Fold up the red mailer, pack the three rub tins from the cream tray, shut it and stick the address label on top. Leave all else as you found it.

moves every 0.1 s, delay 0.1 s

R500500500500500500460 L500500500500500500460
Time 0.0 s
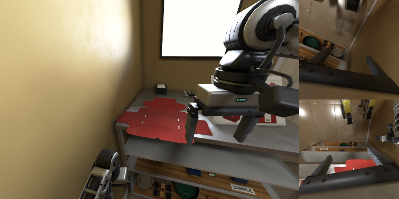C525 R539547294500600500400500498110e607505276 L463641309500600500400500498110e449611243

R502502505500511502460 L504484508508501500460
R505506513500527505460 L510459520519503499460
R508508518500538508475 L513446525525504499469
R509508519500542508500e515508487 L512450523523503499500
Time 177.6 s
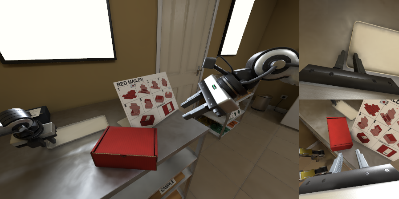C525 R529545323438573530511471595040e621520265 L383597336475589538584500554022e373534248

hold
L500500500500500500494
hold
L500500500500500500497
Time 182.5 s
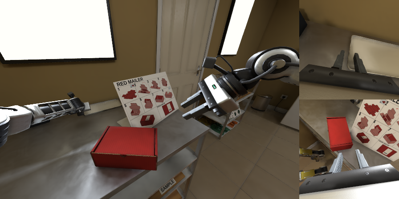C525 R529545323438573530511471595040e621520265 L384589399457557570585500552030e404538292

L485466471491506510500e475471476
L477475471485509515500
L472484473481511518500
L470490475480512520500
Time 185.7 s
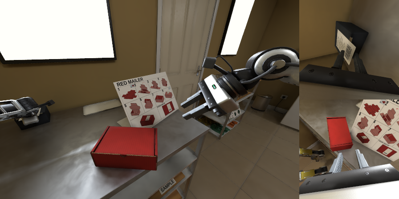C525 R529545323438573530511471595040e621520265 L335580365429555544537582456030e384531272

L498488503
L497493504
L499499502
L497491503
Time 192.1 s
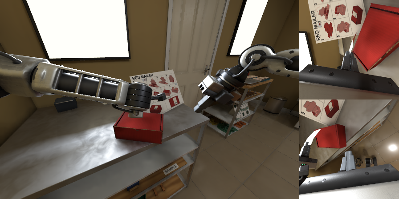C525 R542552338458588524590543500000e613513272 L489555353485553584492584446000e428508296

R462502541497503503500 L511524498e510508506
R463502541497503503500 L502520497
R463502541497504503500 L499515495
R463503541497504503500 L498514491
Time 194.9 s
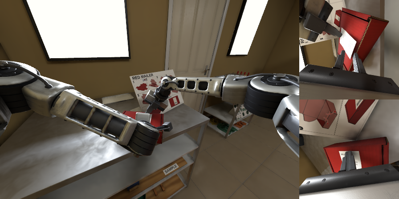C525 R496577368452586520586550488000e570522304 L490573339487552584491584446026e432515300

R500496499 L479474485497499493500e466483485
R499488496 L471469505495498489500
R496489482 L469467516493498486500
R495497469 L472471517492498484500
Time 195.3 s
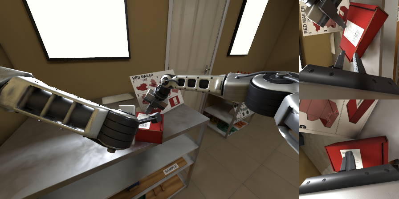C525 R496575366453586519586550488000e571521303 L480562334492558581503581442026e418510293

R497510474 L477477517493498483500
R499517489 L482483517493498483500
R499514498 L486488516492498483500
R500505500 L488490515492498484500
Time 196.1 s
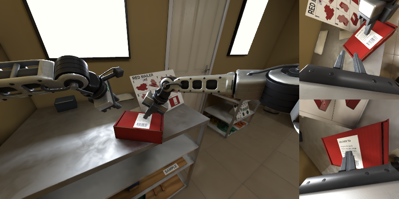C525 R495575356453586519586550488000e576517301 L467550348521572566541555427026e392517278

R497511477 L494494513493498483500
R499518491 L494495514493497483500e495506496
R500514498 L494495514493498483500
R500504499 L494494513493498483500
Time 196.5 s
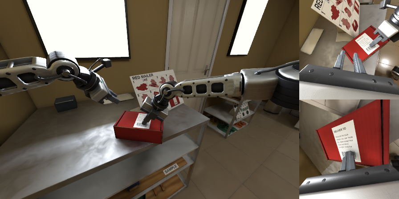C525 R493578349452586520586550488000e578514299 L464547353537572559555534424026e389520276

R500489498 L494494513493498483500
R500474497 L495494513493498485500
R499475499 L497496508496499491500
hold
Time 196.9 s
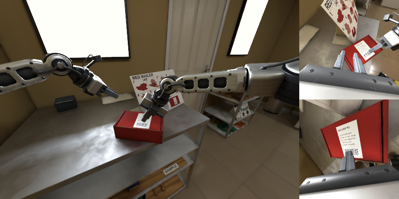C525 R493571348453586520586550488000e579511298 L462544359552567553562512423026e388524276

L500500500500500499500
hold
hold
R506494502504493499540 L498498505497499494500
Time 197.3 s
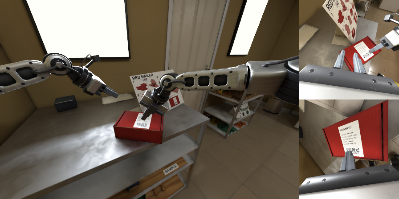C525 R493571348453586519586550488000e579511298 L462544359553566553563511423026e388525276

R512488503507486498540e510499496 L495495511494498487500
R514488504508483498540 L494494514492498483500
R513493504508482498540 L494493513492498483500
R514498504508482498540 L494493513492498483500
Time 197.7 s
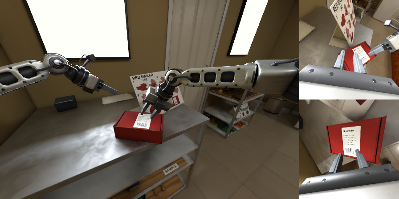C525 R498567349451585518587547514069e583513297 L459542364565559548565489425026e389528277

R514500503508483497500 L494493514493498483500
R514502503509483497500 L493493514493498483500
R514502503509483498500 L493493514493498483500
R514502503508483498500 L493493514493498483500
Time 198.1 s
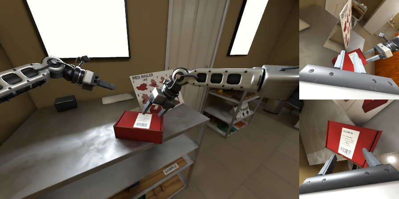C525 R504567351450585516583541538080e587515296 L457539369576548544562468428026e390532279

R514501504508483497500 L493493513493498484500
R513501504508483497500 L496495508495499490500
R514502503508483498500
R514502503508483498500
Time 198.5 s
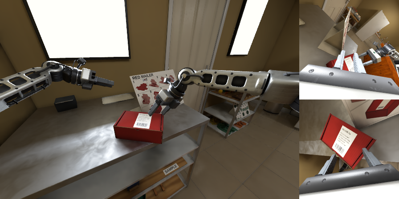C525 R510567352450585514572533562080e590519296 L455537373583537542556451433026e392535282

R514501504509483497500
R514501504509483497500
R514502503508483498500
R514502503508483498500
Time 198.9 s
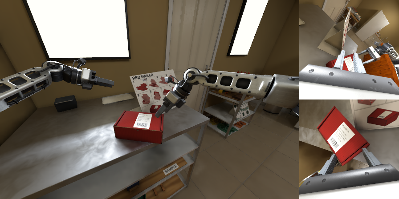C525 R516568354449585512554521581080e593522295 L455537373583537542556451433026e392535282

R514503504508483497500
R514504503508482497500
R514507503508483497500
R513514503508484498500
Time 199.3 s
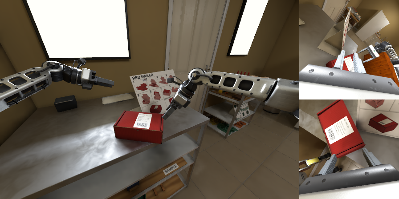C525 R522570355450586509529507595080e595526294 L455537373583537542556452433026e392535282

R510522503507485498500e503508499
R505532503505491499500
R500538502
R498541500
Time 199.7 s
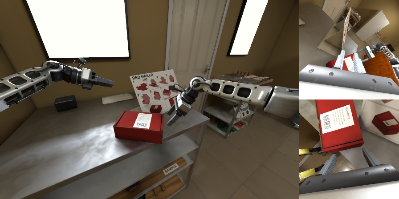C525 R525582356450586508516500599080e596531294 L455537373583537542556452433026e392535282

R497538500500500500500
R492524501
R486509502
R482500501
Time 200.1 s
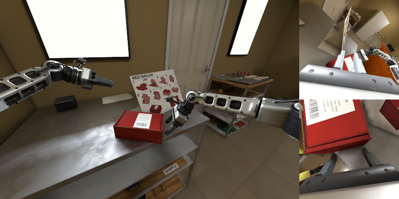C525 R523593356450586508516500599080e595536296 L455537373583537542556452433026e392535282

R481500499
R477499498
R473499497
R469500497
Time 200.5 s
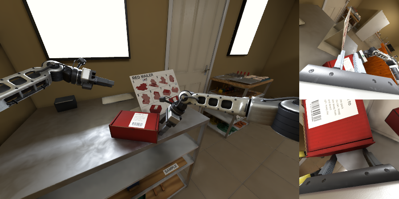C525 R514593356450586508516500599080e590536298 L455536373583537542556452433026e392535282

R467500496
R465500496
R464499496
R464500496
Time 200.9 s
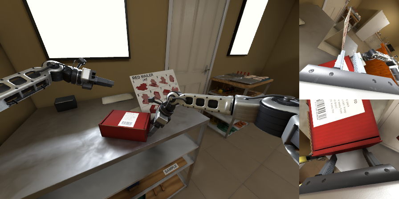C525 R500593354451587508516500599080e582535302 L455537373583537542556452433026e392535282

R464500496e473495507
R464500496
R464499496
R465500496
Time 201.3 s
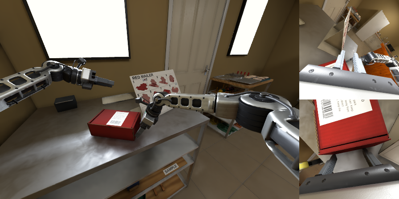C525 R485593353451587508516500599080e570534305 L455537373583537542556452433026e392535282

R466500496
R469500496
R472500497
R476500498
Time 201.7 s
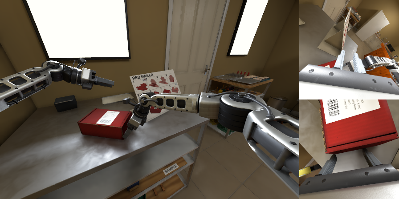C525 R471593351451587508516500599080e558534306 L455537373583537542556452433026e392535282

R479500498
R484500498
R488500498
R493500499
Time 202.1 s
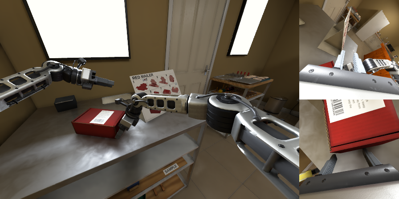C525 R463593350450586508516500599080e550535306 L455537373583537542556452433026e392535282

hold
hold
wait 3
R501500501
hold
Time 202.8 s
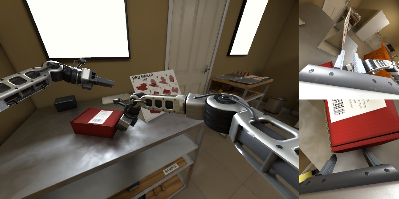C525 R462593350450586508516500599080e549535306 L455537373583537542556452433026e392535282

hold
hold
R494500501500500501500 L500500500500499500508
R488501502501500504500
R481501503501500507500 L499500500
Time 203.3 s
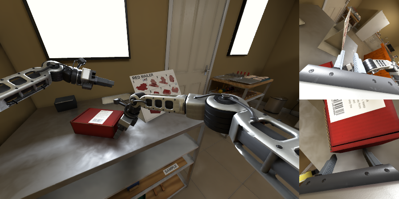C525 R461593350450586508516500599080e548535306 L455537373582537543556452433034e392535282

R477501504501499508500
R476500504501499508500
R478501503502500508500
R484500502501500506500
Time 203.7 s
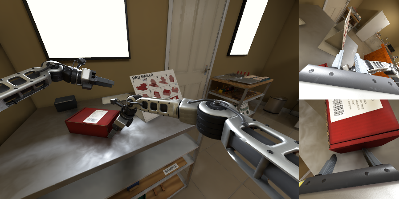C525 R452593352440580509516500599080e542541305 L455537373582537543557452433034e392535282

R492499501501500503500
R509494496
R528489490
R541485487
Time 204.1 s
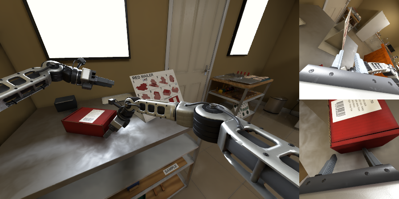C525 R450592352437577510516500599080e544541305 L455537373582537543557452433034e392535282

R544482485499500499500
R545480484499500497500
R547478483499499496500 L502502501
R548477483499499496500e545477489 L511514506
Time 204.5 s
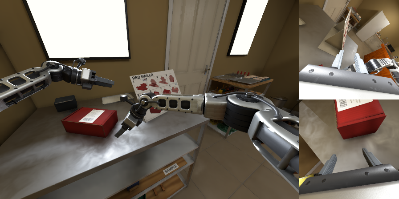C525 R468585346438578511516499599080e565533306 L455537373582537543557452433034e392535282

R548477484499500496500 L521527512
R548477484499500496500 L526534515
R548477483498500496500 L526533515
R548476483498500496500 L526533515
